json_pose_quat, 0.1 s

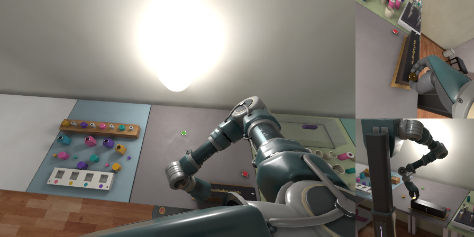R 179 -124 87, 0 0 -100, -50 -87 0, 20, tips 14 30 123, 23 66 125, 7 65 124, -10 40 63, -21 39 57. Base. Camera 121 -14 822, 52 -9 -85, -17 -99 0
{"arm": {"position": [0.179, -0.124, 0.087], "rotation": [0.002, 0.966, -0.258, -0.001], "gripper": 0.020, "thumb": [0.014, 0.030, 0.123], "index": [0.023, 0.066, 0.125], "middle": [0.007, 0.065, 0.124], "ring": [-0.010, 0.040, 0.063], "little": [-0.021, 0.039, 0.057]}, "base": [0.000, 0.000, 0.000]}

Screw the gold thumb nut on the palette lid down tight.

{"arm": {"position": [0.178, -0.125, 0.086], "rotation": [0.002, 0.895, -0.446, -0.002], "gripper": 0.004, "thumb": [0.016, 0.041, 0.120], "index": [0.022, 0.060, 0.123], "middle": [0.005, 0.061, 0.122], "ring": [-0.010, 0.040, 0.060], "little": [-0.020, 0.040, 0.055]}}
